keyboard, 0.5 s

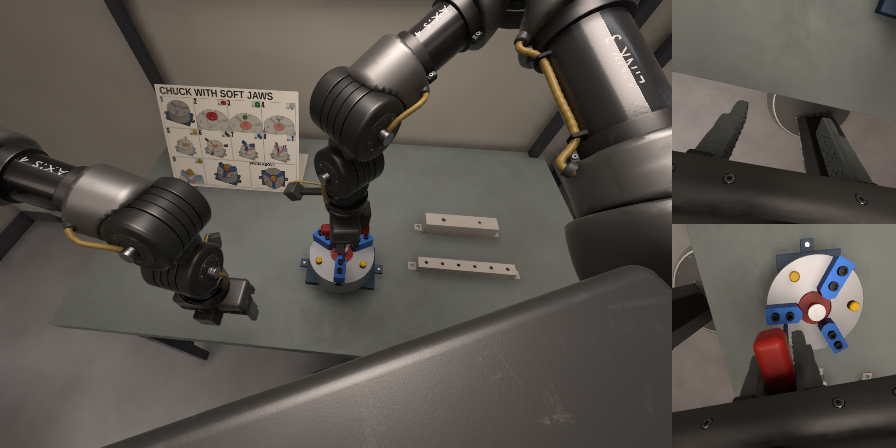R 8 473 280, -5 100 0, -4 0 100, 17. L -199 539 162, 0 100 0, 100 0 -9, 69. Base. Head -17 56. Camera 1511, 0 82 57, 100 0 0

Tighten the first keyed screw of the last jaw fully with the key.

R> r1 w2 e7 x17
